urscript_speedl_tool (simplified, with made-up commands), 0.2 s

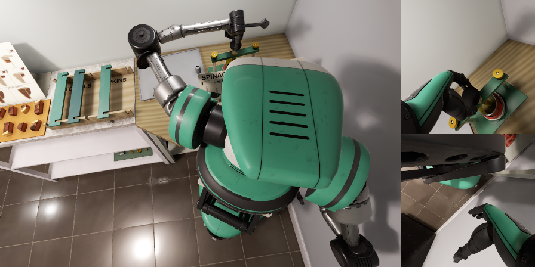R 350 994 107, 24 46 -86, -3 89 46, 96, tips 15 -12 123, 21 106 124, 4 106 125, -13 107 122, -28 104 102. L 105 712 749, 0 100 0, -2 0 -100, 46, tips 15 -17 124, 24 -77 125, 6 -78 126, -10 -43 56, -22 -42 51. Base. Camera 1778, -7 91 40, 100 8 0

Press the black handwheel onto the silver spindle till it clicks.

right: speedl(in_tool([0.000, 0.000, 0.000, 0.00, 0.00, 0.00]), a=5)
right: rq_move(0)
right: set_thumb([0.000, 0.000, 0.000])
right: set_index([0.000, 0.000, 0.000])
right: set_middle([0.000, 0.000, 0.000])
right: set_ring([0.000, 0.000, 0.000])
right: set_little([0.000, 0.000, 0.000])
left: speedl(in_tool([0.002, -0.001, 0.014, 0.00, 0.00, 0.00]), a=5)
left: rq_move(174)
left: set_thumb([0.000, -0.022, -0.018])
left: set_index([0.001, 0.012, -0.005])
left: set_middle([0.002, 0.011, -0.008])
left: set_ring([0.000, 0.000, 0.000])
left: set_little([0.000, 0.000, 0.000])
set_base([0.000, 0.000, 0.00])
